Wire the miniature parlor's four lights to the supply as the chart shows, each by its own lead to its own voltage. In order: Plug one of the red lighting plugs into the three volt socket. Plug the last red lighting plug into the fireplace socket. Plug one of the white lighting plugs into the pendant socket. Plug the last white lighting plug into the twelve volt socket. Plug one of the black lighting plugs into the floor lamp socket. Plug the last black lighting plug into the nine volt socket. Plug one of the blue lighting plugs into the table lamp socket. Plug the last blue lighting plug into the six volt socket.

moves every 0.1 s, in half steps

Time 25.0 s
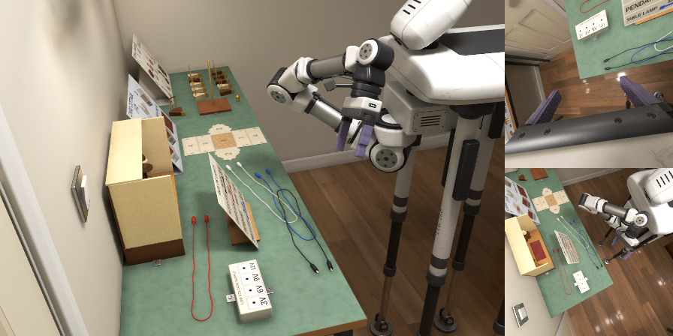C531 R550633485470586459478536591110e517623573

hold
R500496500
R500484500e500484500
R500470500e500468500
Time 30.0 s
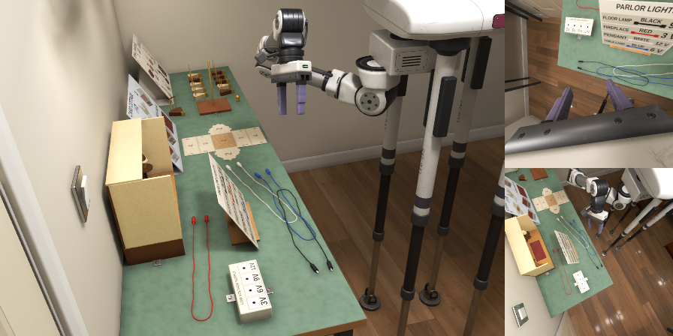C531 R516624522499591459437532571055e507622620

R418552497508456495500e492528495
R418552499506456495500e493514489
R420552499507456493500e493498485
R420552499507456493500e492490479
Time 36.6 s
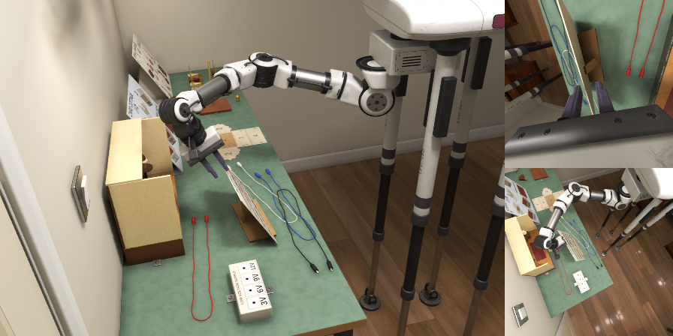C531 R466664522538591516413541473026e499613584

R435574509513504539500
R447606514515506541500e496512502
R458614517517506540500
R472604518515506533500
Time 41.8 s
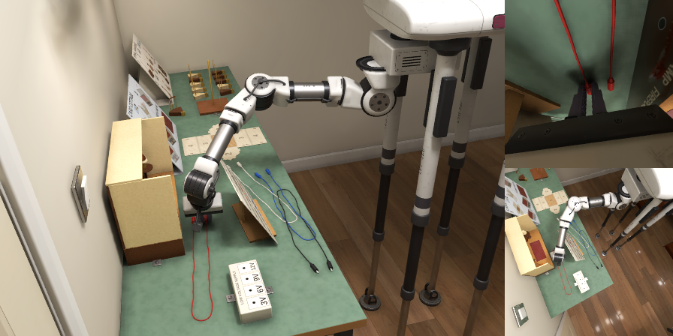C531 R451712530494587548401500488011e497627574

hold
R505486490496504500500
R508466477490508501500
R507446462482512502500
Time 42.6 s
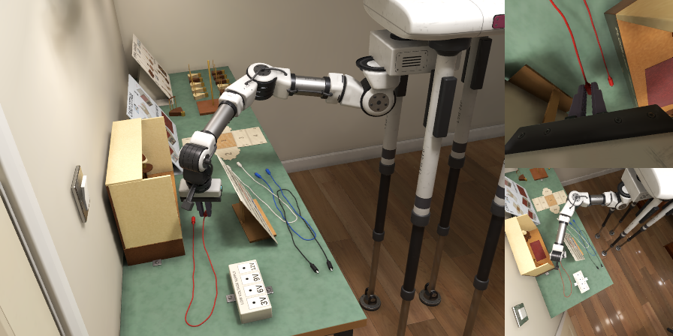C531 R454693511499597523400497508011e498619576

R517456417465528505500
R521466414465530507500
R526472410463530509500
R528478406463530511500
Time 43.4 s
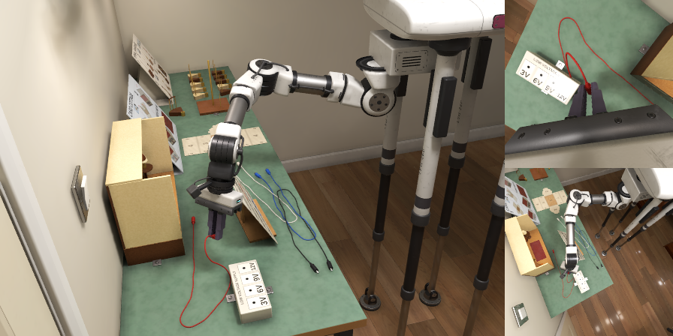C531 R467683471480595474416497554011e499615574

R540502413466530523500
R543508419466530527500
R546514426465530529500
R548516430465530531500
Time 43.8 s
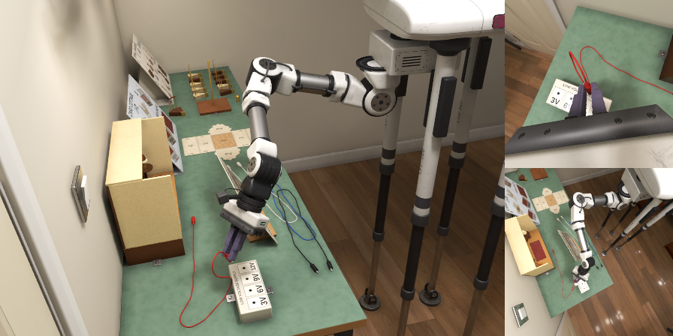C531 R476685453455580460431498572011e501612565

R550518434467528533500
R547516438471528534500
R543514443473526532500
R534510455480522526500
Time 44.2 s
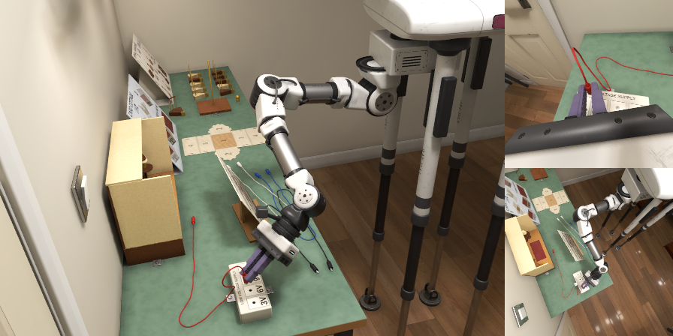C531 R486689440430557457447500585011e503619548

R525508468486516521500
R516504481491510513500
R507502493
R500500498
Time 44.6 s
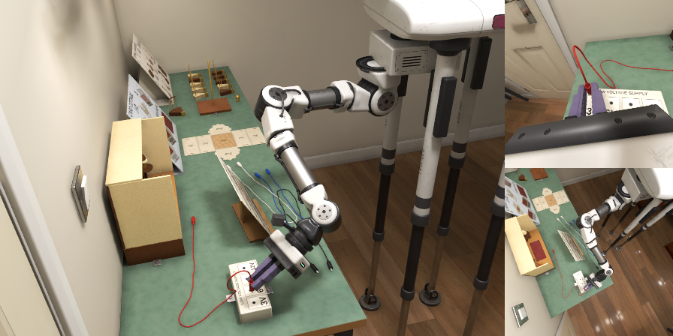C531 R489689437423549458452500588011e506623539

R500500500500500500500
hold
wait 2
R502514500500500502500
R502526500500500504500
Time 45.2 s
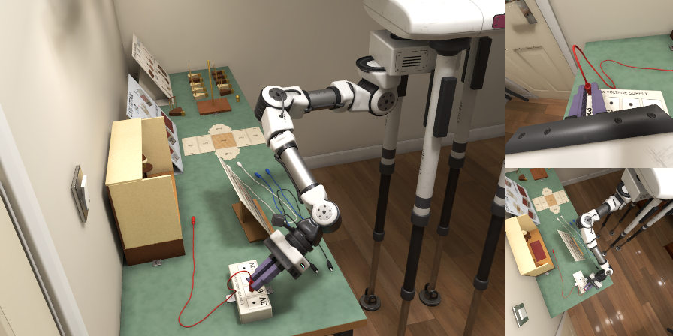C531 R489690437423548458453500588011e506624539

R502530500498502504500
R502528502498502504500
R502522502
R502520500e503506494
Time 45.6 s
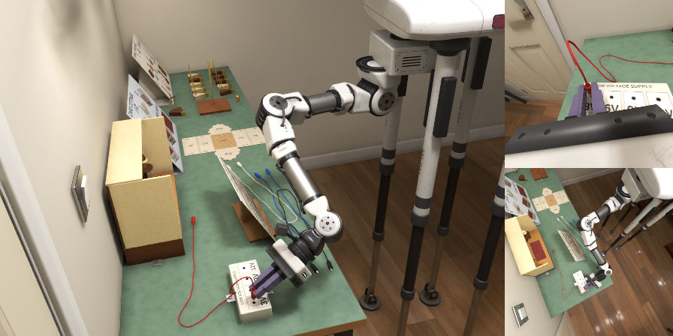C531 R490696437421546459453500588011e507629537

R500518500
R500518500
R502522500
R502528500
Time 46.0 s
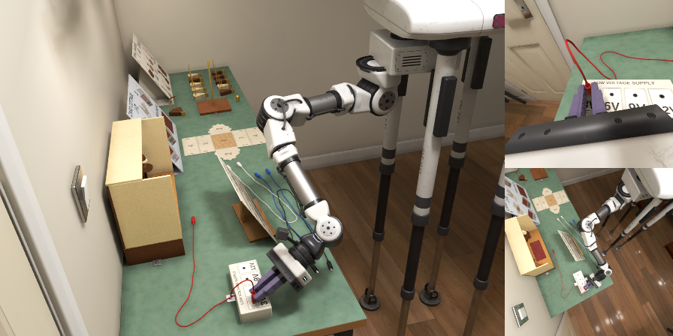C531 R490699437421545458454500589011e507630536

R502526500
hold
hold
hold
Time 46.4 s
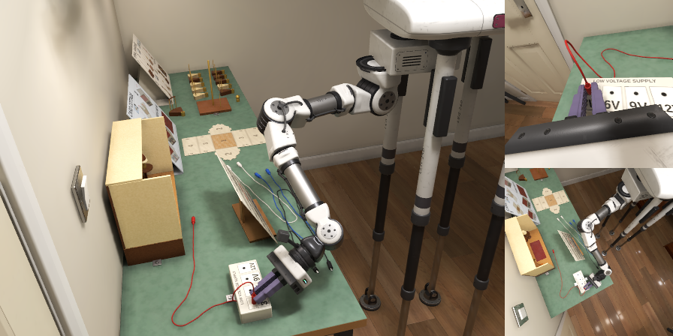C531 R490700437420544458454500589011e507631535

hold
hold
R500508500
R500500500
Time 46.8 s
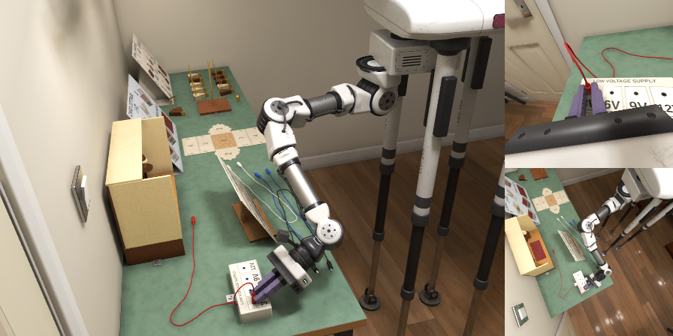C531 R490700437421544458454500589011e507631536

R502498500
hold
hold
R502498500500500500512
hold
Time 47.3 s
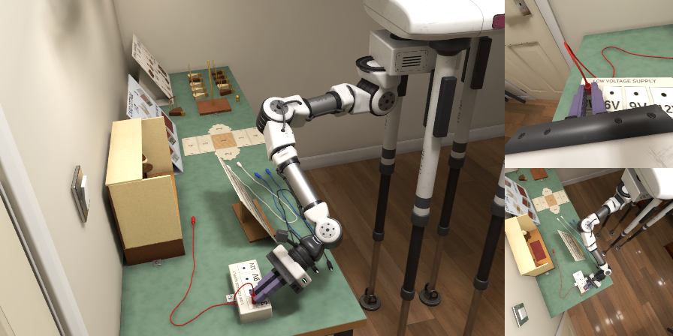C531 R489700437421546459454500589011e507631536

hold
hold
hold
hold
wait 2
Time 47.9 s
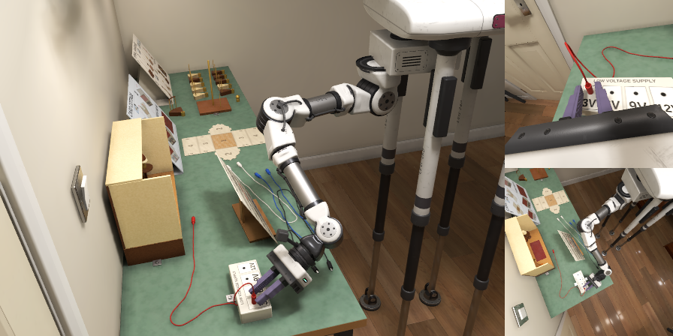C531 R490700437421546459453500588023e507631536

R519490510500500500504
R540480521
R559466533502496496500e497464514
R563456543505494492500e494450526
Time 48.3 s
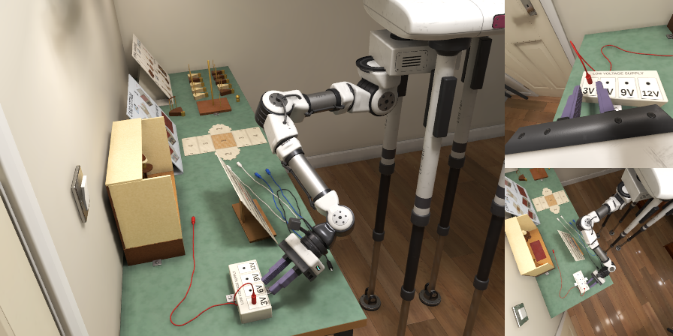C531 R500694443423548457451500587027e507627538

R534446553513484483500
R499442560522474472500
R468448566527470468500
R450460564531468468500e479460631
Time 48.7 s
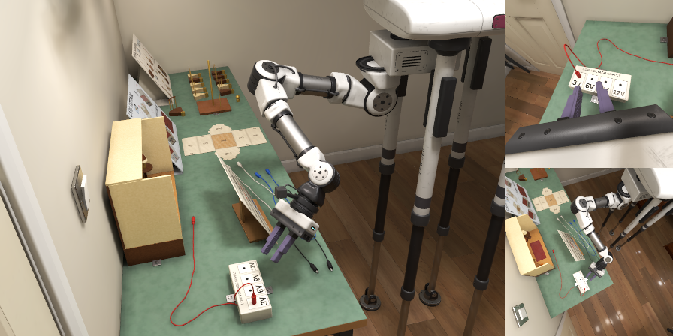C531 R498683456442568455436497577027e502611558

R438470563533466469500e484486619
R432478563531466470500e487510601
R428484562530466474500e491518578
R428494562530466476500e494520550
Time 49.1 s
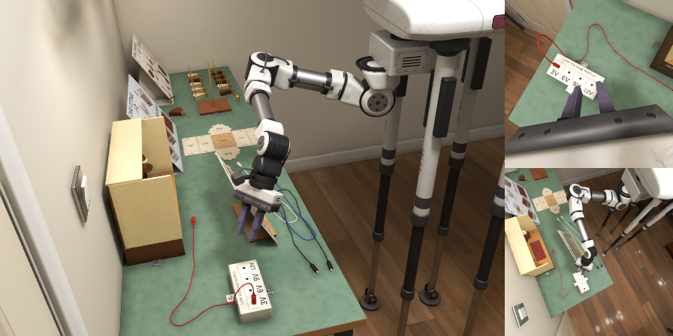C531 R483679470469587462418496557027e499612580

R426502566532466479500e495518532
R426508572534464481500e494522518
R429514576534462483500
R435518579531462485500
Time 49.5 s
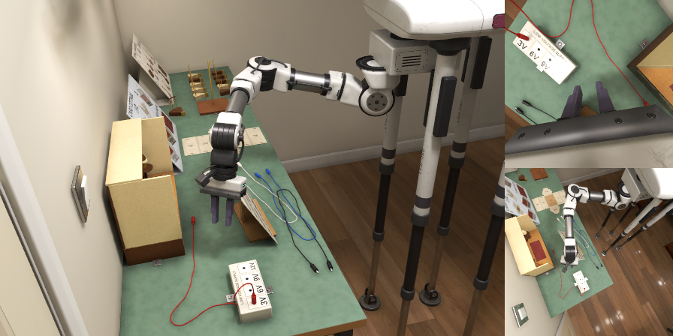C531 R468681486491597479405498531027e498616585

R441524579533462489500
R445528580533462493500
R451534580533462495500
R453542584532464499500
